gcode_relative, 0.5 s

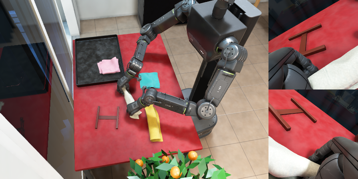R 572 -38 15, 1 20 -98, 100 -5 0, 19, tips 12 18 105, 21 47 107, 5 51 106, -8 34 55, -18 33 50. L 575 105 15, -1 -21 -98, -100 4 0, 41, tips 12 9 104, 20 -45 106, 6 -44 105, -8 -34 56, -18 -33 50. Base. Camera 823 743 1161, -23 -55 -81, -93 37 1

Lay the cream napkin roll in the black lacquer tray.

T1 G91 G1 X0.0 Y0.0 Z0.0 A0.0 B0.0 C0.0 S2.1
T1 M100 (index) 0.1 1.6 -0.3
T1 M100 (middle) 0.4 -3.6 0.1
T2 G91 G1 X0.0 Y0.0 Z0.0 A0.0 B0.0 C0.0 S22.7
T2 M100 (thumb) 0.2 -11.2 1.5
T2 M100 (index) -0.6 3.7 -1.6
T2 M100 (middle) -0.8 5.7 -2.1
T2 M100 (little) 0.0 -0.2 -1.0
